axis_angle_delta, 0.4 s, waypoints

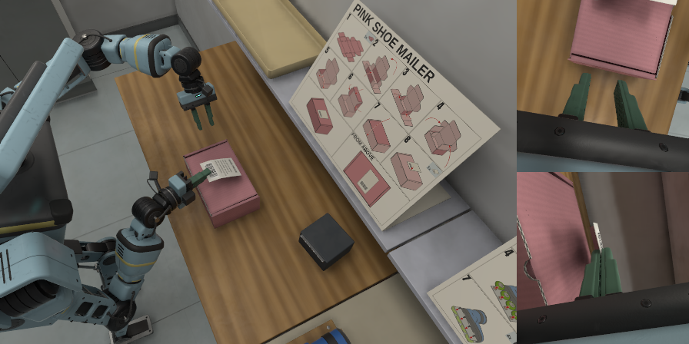R 533 -51 962, 94 31 -13, 14 -1 99, 0. L 600 115 986, 0 -42 -91, -100 -1 1, 30. Base. Camera 404 -673 1905, 24 49 -84, 90 -45 0

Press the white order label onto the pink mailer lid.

right position: -0.2 0.5 -2.6; rotation: -0.11 0.83 0.55 0.1; gripper: 0.0
left position: 0.4 -4.1 -0.5
base: 0.0 0.0 0.0
